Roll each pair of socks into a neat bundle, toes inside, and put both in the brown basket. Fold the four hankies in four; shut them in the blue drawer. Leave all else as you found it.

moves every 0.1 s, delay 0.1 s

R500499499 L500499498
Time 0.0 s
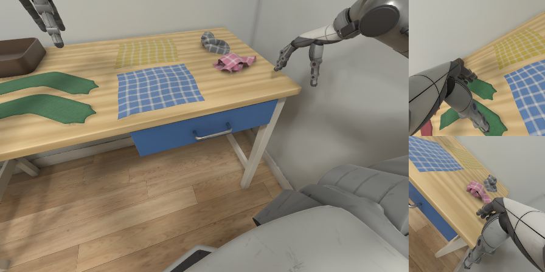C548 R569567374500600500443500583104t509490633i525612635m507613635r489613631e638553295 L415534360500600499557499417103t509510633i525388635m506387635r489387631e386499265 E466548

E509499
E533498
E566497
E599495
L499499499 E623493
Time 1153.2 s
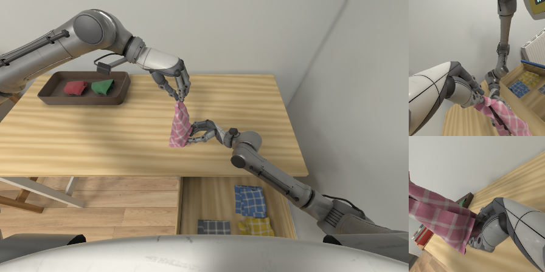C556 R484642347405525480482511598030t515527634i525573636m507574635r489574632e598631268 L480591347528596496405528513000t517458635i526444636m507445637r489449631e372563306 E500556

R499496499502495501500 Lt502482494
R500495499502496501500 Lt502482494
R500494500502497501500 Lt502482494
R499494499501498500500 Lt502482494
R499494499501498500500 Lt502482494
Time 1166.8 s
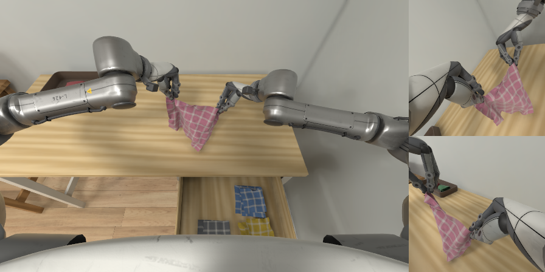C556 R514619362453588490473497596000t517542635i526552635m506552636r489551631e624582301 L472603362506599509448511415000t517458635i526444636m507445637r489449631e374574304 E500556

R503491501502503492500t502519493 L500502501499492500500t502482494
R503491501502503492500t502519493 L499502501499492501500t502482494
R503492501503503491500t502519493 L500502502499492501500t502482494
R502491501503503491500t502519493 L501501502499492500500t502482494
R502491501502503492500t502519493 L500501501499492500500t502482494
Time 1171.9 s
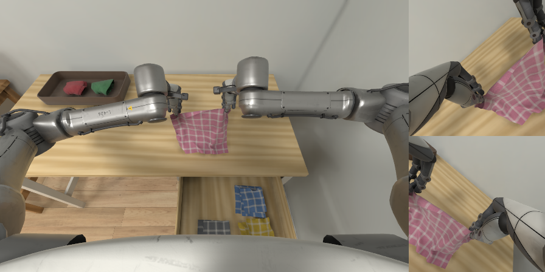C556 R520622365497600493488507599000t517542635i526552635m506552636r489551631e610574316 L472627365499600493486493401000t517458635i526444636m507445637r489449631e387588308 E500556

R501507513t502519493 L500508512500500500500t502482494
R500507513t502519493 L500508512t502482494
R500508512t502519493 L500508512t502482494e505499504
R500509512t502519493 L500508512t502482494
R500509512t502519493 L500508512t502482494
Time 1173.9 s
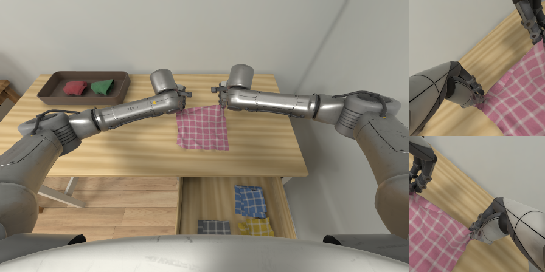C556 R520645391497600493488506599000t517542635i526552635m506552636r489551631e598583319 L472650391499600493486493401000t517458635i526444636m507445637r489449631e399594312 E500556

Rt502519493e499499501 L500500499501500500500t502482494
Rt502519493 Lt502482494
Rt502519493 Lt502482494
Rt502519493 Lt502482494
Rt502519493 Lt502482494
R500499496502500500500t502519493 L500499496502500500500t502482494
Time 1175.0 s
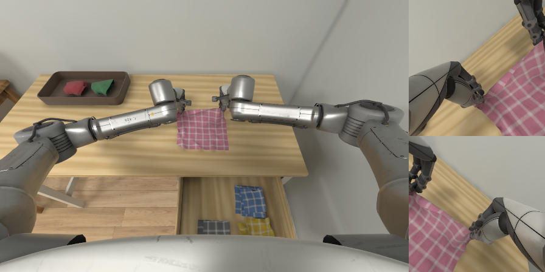C556 R520645386496600506488493599000t517542635i526552635m506552636r489551631e603588314 L472650387501600506486506401000t517458635i526444636m507445637r489449631e394599307 E500556

R501503483507500501500t502519493 L500502486508500499500t502482494
R501503483507500501500t502519493 L500502486507500499500t502482493
R501504484507500501500t502519493e506511489 L500503487507500499500t502482493
R501505484506499501500t502519493 L500503486507501499500t502482493
R500506484506499501500t502519493 L500504486506501499500t502482494
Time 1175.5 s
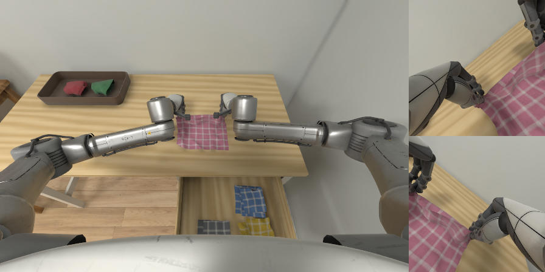C556 R520647378494598519487480597000t517542635i526552635m506552636r489551631e608595307 L472652380503598520486520403000t517459635i526445635m507446637r489449631e391606298 E500556

R501506485506500501500t502519493 L500504487506500499500t502481494
R501507485506500501500t502519493 L500505487506500499500t502481494e497509488
R501507485506499501500t502519493 L500505487506501499500t502481494
R501507485506499500500t502519493 L500505488506501499500t502482493
R501507486506500500500t502519493 L501506488506501499500t502482493
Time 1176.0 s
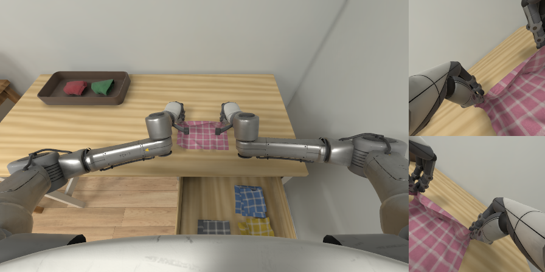C556 R521651371492595530487469594000t517542635i526552635m506552636r489551631e610602299 L472654374505595531485531406000t517458635i526444636m507445637r489449631e388611290 E500556

R500508486506500501500t502519493 L501506488506501498500t502482493
R500509486506499501500t502519493e502509489 L500505488506500499500t502481494
R500509486506499500500t502519493e502509489 L500506488506500499500t502481494
R501509487506500500500t502519493e501511488 L500507488506501499500t502481494
R501509487506500500500t502519493 L500506489506501499500t502482493
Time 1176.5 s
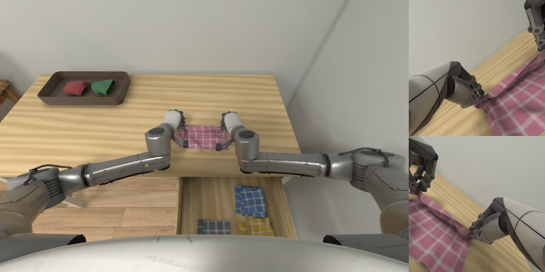C556 R521656364492591541486458590000t517542635i526552635m506552636r489551631e611608292 L472657369507591541485542410000t517458635i526444636m507445637r489449631e388617282 E500556

R500509487506500501500t502519493 L500506488505500499500t502482493
R500510487505500501500t502519493 L500506488505500499500t502482493
R500509487505500500500t502519493 L500506488505500499500t502481494
R500509487505500500500t502519493 L500507488505500499500t502481494
R500510488505500500500t502519493 L500507488505500499500t502481494
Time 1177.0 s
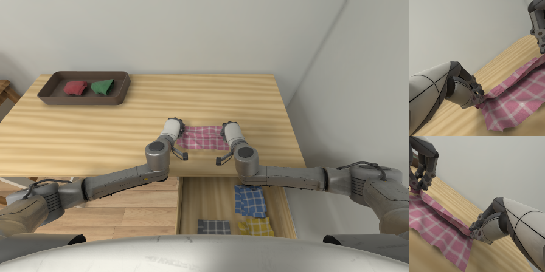C556 R521661358491586550487449585000t517542635i526552635m506552636r489551631e611614285 L472661363509586550486550415000t517458635i526445635m507446637r489449631e388622273 E500556

R501508490505500500500t502519493 L500506490505500499500t502481493e500504490
R501505492t502519493 L500504493t502482493
R500503496501500500500t502519493 L500502496501500500500t502482493
Rt502519493 Lt502481493
Rt502519493 Lt502481494
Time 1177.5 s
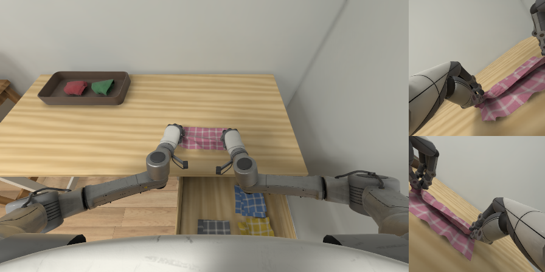C556 R521664356491584554487445583000t517542635i526552635m506552636r489551631e611617281 L472663360509584554486554417000t517459635i526445635m507446637r489449631e388624270 E500556

Rt502519493 Lt502481494
Rt502519493 Lt502481494
R500499498t502519493 L500499498t502482493
R500500497t502519493 L500500497t502482493
R500501496t502519493 L500500496501501500500t502482493
R500501495t502519493 L501501495t502481494
R500501494t502519493 L501501494t502481494
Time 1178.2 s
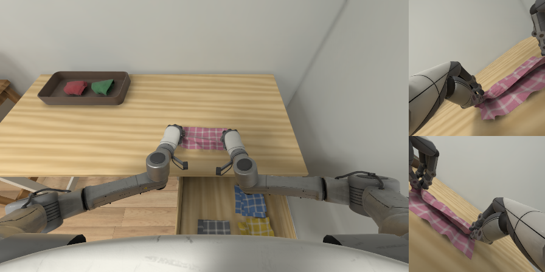C556 R521664354491584554487446583000t517542635i526552635m506552636r489551631e611617280 L472663359510584554485555418000t517459635i526445635m507446637r489449631e387624269 E500556

R500502494t502519493 L500501494t502481494
R499502495501501500500t502519493e499501501 L500501495t502481493
R499501495t502519493 L500501495t502482493
R500501496500500500500t502519493 L500501495t502482493
R500500497t502519493 L500500496t502481493
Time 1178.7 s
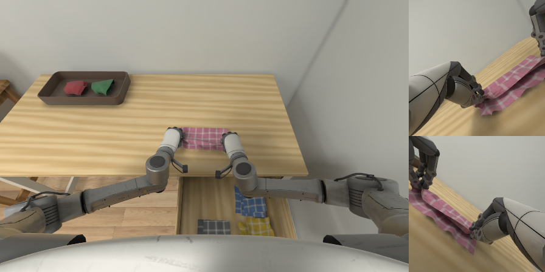C556 R521665352492584554487445583000t517542635i526552635m506552636r489551631e611618280 L473664357510584554485555418000t517459635i526445635m507446637r489449631e387624267 E500556

R500500498t502519493 Lt502481494
Rt502519493 Lt502481494
R500499499t502519493 Lt502481494
Rt502519493 Lt502481493
Rt502519494m500495497 Lt502482493
R500499498t501513495i498497498m500500498r500505501 L500499498499500500500t501488495i498504498m499503497r500496501
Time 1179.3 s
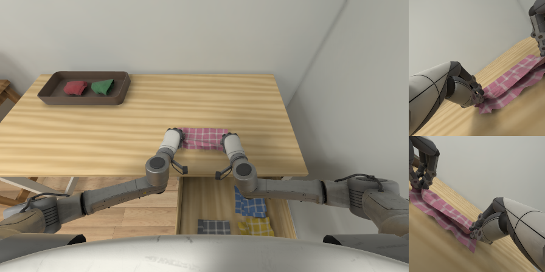C556 R521666352491584554487445583000t517542635i526552635m506552636r489551631e611618279 L473665356510584554485555418000t517458635i526445635m507446637r489449631e387624267 E500556

R500499498499500500500t499499498i499508501m500511500r500512501 Lt499501498i499493500m499492499r500491500
R500499498498500500500t498489499i499518501m500516500r500515500 L500499498498500500500t498510499i500483501m499484499r500478502
R500499498498500499500t498487499i499520500m500515499r500517500 L500499498t498513500i500484500r500484500
R500499498498500499500i499512498m500511500r500510499 L500499498498500501500i500490500m500489500r500489499
R500498497t499495500i500507499r500506500 L500499498t499505500m500496500
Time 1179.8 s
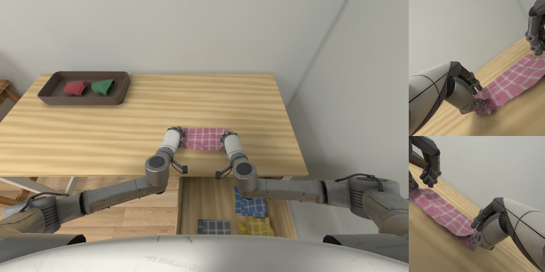C556 R521666351492585551487448584023t515530634i524569635m506569635r489571632e611618280 L473665355509585551485552416024t515469634i525428636m506430635r489429632e387624267 E500556

R500498498499500500500t500499500 L500499498498500500500t500501500
R500499498498500500500 L500499498498500500500
hold
hold
L500499499
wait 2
R500499496 L500499495
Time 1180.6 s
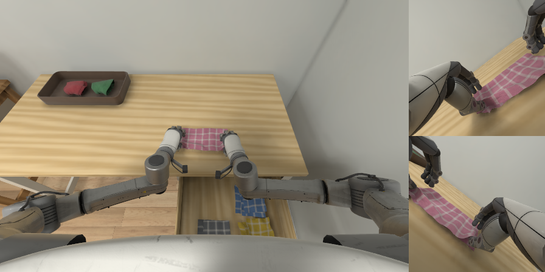C556 R521665350492587549487450586027t515529634i525572635m506572635r489572632e611618280 L473665355509587549485550415026t515471634i525428636m506428635r489428631e387624267 E500556

R501499492499500500500 L499499491499499500500
R501499487498500499500 L498499487498499501500
R502499485497500499500 L497498485497500501500e495497497
R504497485496500499500 L497496485496503501500e489492500
R505493486496499499500 L496494487496505501500e486488503
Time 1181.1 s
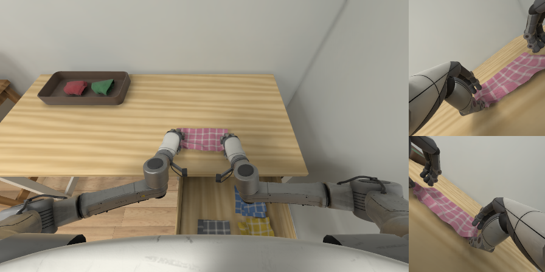C556 R522665345493588546486453587027t515529634i525572635m506572635r489572632e613618277 L472664349508588546484547413026t515470634i525428636m506428635r489428631e384623265 E500556

R506490489496499499500 L496491490496506501500
R508488492495500499500 L495489493495507501500
R510487495496500500500e510488504 L495489496496508501500
R511487498497500500500 L496490499497508501500
R512487500497500499500 L496491500497508501500
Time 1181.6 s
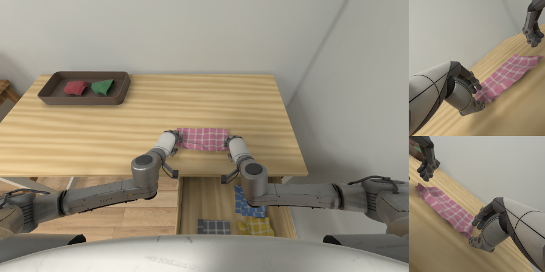C556 R526660340493592539485460590027t515529634i525572635m506572635r489572632e619612278 L469660345512592538472540413026t515470634i525428636m506428635r489428631e375614269 E500556

R513488500 L496491500498508501500
R513488500498501500500 L496490500498507501500
R514488500498501500500 L496491499498507501500
R514489500498500499500 L496492499498507501500
R514490501498500499500e512483503 L496493500498506501500
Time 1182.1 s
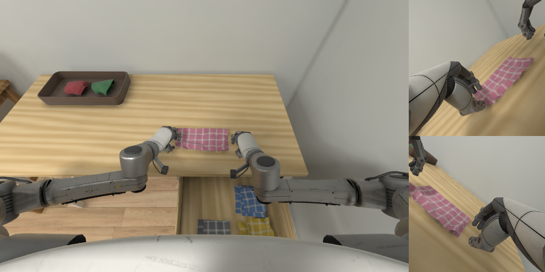C556 R533654341494593535485464592027t515529634i525572635m506572635r489572632e625606277 L467655345515594532459535416026t515470634i525428636m506428635r489428631e369604273 E500556

R514490501498500500500 L497494500498506501500
R514491501498500500500 L497494500498507501500
R515491501498500500500 L497494500498506501500
R515491501498500499500 L497494500498506501500
R515491502498500499500 L498495500498506501500
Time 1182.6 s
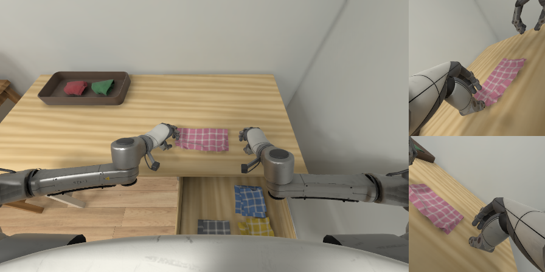C556 R541649341495595531485468594027t515529634i525572635m506572635r489572632e632597276 L466653345516595527449531420026t515470634i525428635m506428635r489428631e365596277 E500556

R514491502498500500500 L498496500499506501500
R515492503498500500500 L498496500499505501500
R515493503e510482500 L498497500498505501500
R512494501499500500500 L498498500498504501500
R509496500 L499498500499503500500
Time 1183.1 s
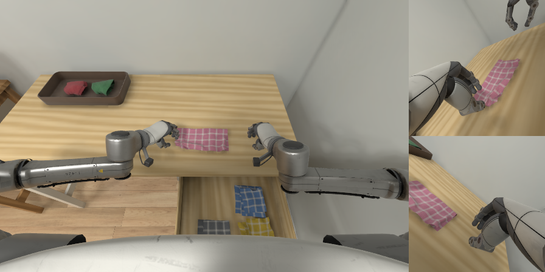C556 R549645343496596528485471595027t515529634i525572635m506572635r489572632e638588275 L464651346517596522440528425026t515470634i525428636m506428635r489428631e363589280 E500556

R504497500
L499499499500501500500
hold
hold
hold
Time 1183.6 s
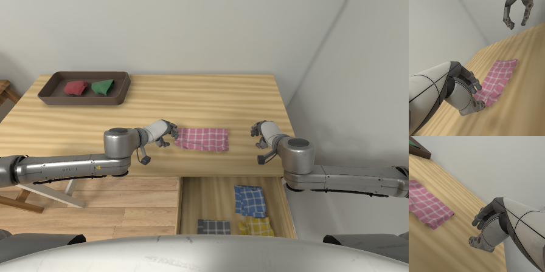C556 R551644343495596528485472595027t515529634i525572635m506572635r489572632e639587275 L464651346518596521439527426026t515470634i525428636m506428635r489428631e362588280 E500556

hold
L504499501500502501500t500503500i500497500m500497500r500497500
L507499503499506501500t499506500i500494500m500493500r500493500
L511500506498509502500t498509500i500491500m500490500r500490500
L514501508498511503500t498511500i500490500m500489500r500489500
L516501509498513503500t498511500i500489500m500489500r500489500
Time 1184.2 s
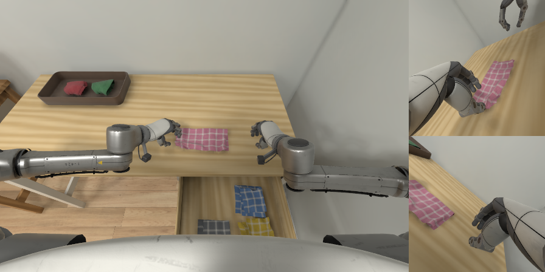C556 R551645343496596528485472595027t515529634i525572635m506572635r489572632e639587275 L468651348517597518431525432041t514477634i525421636m506420635r489419631e365583289 E500556

L517501508498513502500t498511500i500489500m500489500r500489500
L517501508498512502500i500492500
L517501508498512503500
L517502508497513503500
L518503508497513503500
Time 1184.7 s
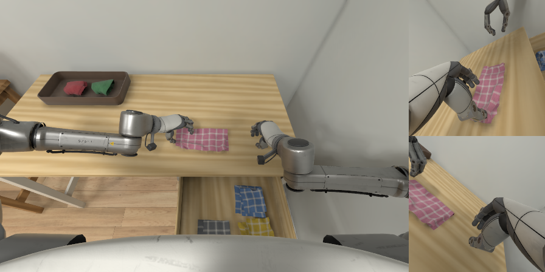C556 R551644343496596528485472595027t515529634i525572635m506572635r489572632e639587275 L477653353515598510415518450066t512490634i525408636m506408635r489407631e374572306 E500556

L519502508498512503500
L520502508499512503500
L520503507499512503500
L521504507499512503500
L522505507499512503500
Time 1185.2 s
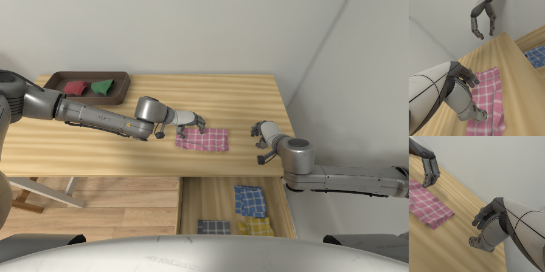C556 R551645343496596528485472595027t515529634i525572635m506572635r489572632e638587275 L487655357512599504405512471066t512490634i525408636m506407635r489407631e391560322 E500556

L521506507500512504500
L519507507500512504500
L517509505499512503500
L514512504499511504500
L511515503500509504500
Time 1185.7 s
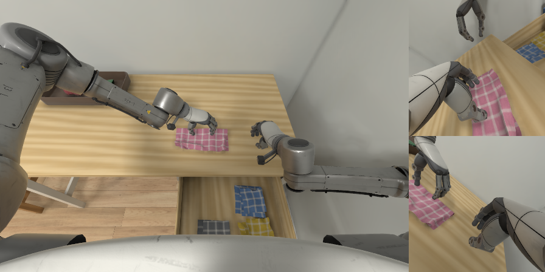C556 R550645343496596528485472595027t515529634i525572635m506572635r489572632e638587274 L497660361506600500400506493066t512490634i525408636m506407635r489407631e416550334 E500556

L508514501500506503500
R499499499 L504511499500503502500
L501506499e508506501
Le502505500
hold
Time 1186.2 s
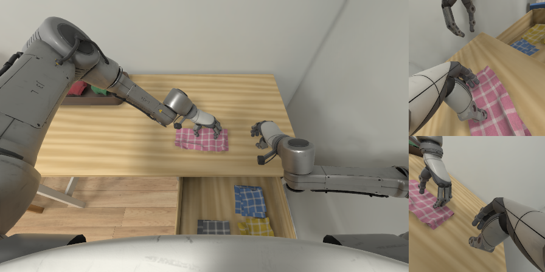C556 R550644343495596528485472595027t515529634i525572635m506572635r489572632e638587274 L501666362501600500400501501066t512490634i525408636m506407635r489407631e424551335 E500556

hold
L499499498500501500500
hold
L499500499
L498503499
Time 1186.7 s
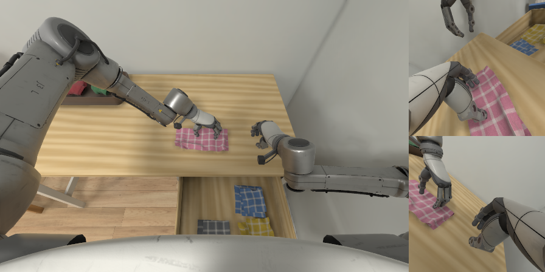C556 R550644343495596528485472595027t515529634i525572635m506572635r489572632e638587274 L501666362501600500400501502066t512490634i525408636m506407635r489407631e424551335 E500556

L498506498
L497508497
L497508497
L498507498
L499504498
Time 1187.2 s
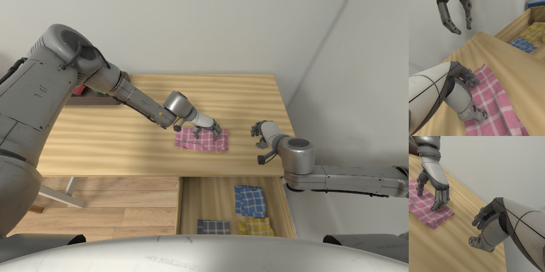C556 R550644343495596528485472595027t515529634i525572635m506572635r489572632e638587274 L500670361501600500400501502066t512490634i525408636m506407635r489407631e424555335 E500556

hold
hold
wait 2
L498499499
hold
L498499499
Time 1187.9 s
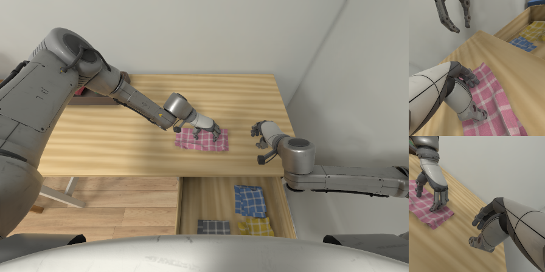C556 R550644343495596528485472595027t515529634i525572635m506572635r489572632e638587274 L499670361501600500400501502066t512490634i525408636m506407635r489407631e423555335 E500556

hold
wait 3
L499501499
L499502499
L499502499
L499502499
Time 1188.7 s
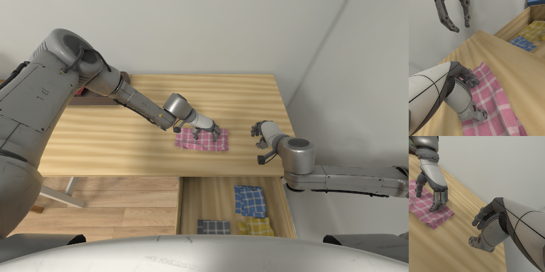C556 R550644343495596528485472595027t515529634i525572635m506572635r489572632e638587274 L499671361501600500400501502066t512490634i525408636m506407635r489407631e423556335 E500556

L499503499t500501499
hold
L498502499
Lm500499500
hold
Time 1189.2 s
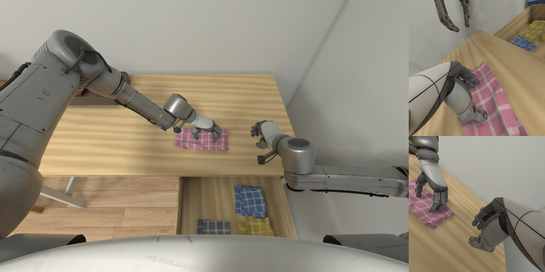C556 R550644343495596528485472595027t515529634i525572635m506572635r489572632e638587275 L499671362502600500400502502067t512491633i525408636m506408635r489407631e423556335 E500556

hold
Lt501495501i500503500m500503501r500504500
Lt501494501i500505500m500505501r500505500
L499502499m500505500r500505500
Li500505500m500505500r500505500
Li500505500m500505500r500505500
Li500505500m500505500r500505500
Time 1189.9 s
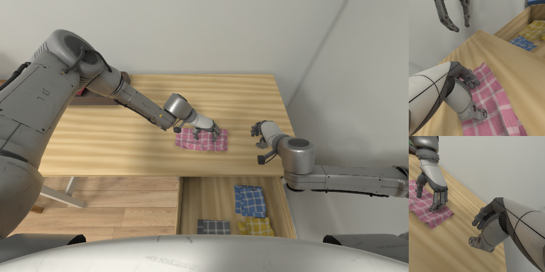C556 R551644343495596528485472595027t515529634i525572635m506572635r489572632e638587275 L500671362501600500400501502059t512489634i525413636m506413635r489414631e424556335 E500556

Li500505500m500505500r500505500
Lt501496500i500505500m500505500r500505500
Lt501495500i500505500m500505500r500505500
Li500505500m500505500r500505500
Lt501494500i500505500m500505500r500505500
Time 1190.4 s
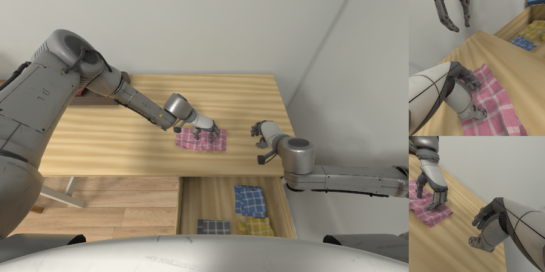C556 R550644343495596528485472595027t515529634i525572635m506572635r489572632e638587275 L500671362501600500400501502051t512487634i525419636m506420635r489421631e424556335 E500556

Li500506500m500505500r500505500
L498502499t501494500i500506500m500505500r500505500
Lt501494500i500506500m500505500r500505500
Lt501494500i500506500m500505500r500505500
Lt501493500i500506500m500505500r500505500
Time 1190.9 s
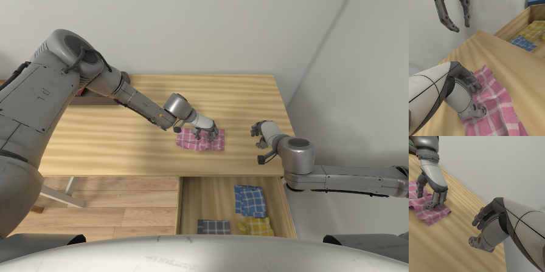C556 R550644343495596528485472595027t515529634i525572635m506572635r489572632e638587275 L500671362501600500400501502038t513482634i525427636m506427635r489429631e424556335 E500556

Lt501493500i500506500m500505500r500505500
Lt501493500i500506500m500505500r500505500
Lt501493500i500506500m500505500r500505500
Lt501493500i500506500m500505500r500505500
Lt501492500i500507500m500505500r500505500
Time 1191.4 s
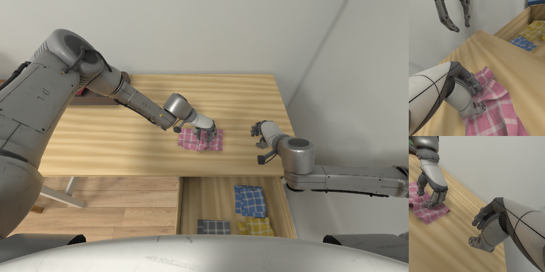C556 R550644343495596528485472595027t515529634i525572635m506572635r489572632e638587275 L500671362501600500400501502023t514474635i525436636m506435635r489437631e424556335 E500556

Lt501492500i500507500m500505500r500505500
Lt501492500i500507500m500505500r500505500
Lt501492500i500507499m500505500r500505500
Lt501491499i500507498m500505500r500505500
L499502498t502490499m500506500r500505500
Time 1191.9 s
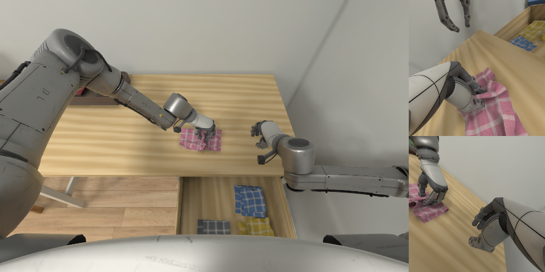C556 R551644343495596528485472595027t515529634i525572635m506572635r489572632e638587275 L499671362501600500400501502006t516467635i525446636m506443636r489445632e424556335 E500556

Lt502490499m500506500
Lt501492498i499501500m500501499
Lt502486496i498506498m500503498
L498503499t502480493i497509496m499505497
Lt502480494i497510496
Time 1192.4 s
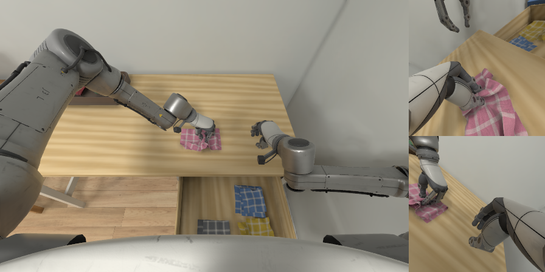C556 R551644343495596528485472595027t515529634i525572635m506572635r489572632e638587275 L499671362501600500400501502000t516463635i525448635m507445635r489448632e424556335 E500556

Lt502481494
Lt502481494
L498502499t502481494
Lt502481494
Lt502481494
Lt502481494
Lt502481494
Lt502481494
Lt502481494
Lt502481494
Lt502481494
Lt502481494
Lt502481494
Lt502481494
Lt502481494
Lt502481494
Lt502481494
Lt502481494
Lt502481494
Lt502481494
Lt502481494
Lt502481494
Lt502481494
Lt502481494
Lt502481494
Lt502481494
Lt502481494
Lt502481494
Lt502481494
Lt502481494
L499499499t502481494
Lt502481494
L498497499t502481494
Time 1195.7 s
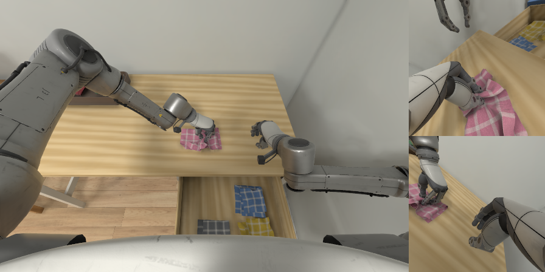C556 R550644343495596528485472595027t515529634i525572635m506572635r489572632e638587275 L500671362501600500400501502000t516462635i525448635m506446635r489449632e423556335 E500556

L498492499t502481494
L499489498500500499500t502481494
L500489498t502481494
L499489499t502481494
L499489499500500499500t502481494
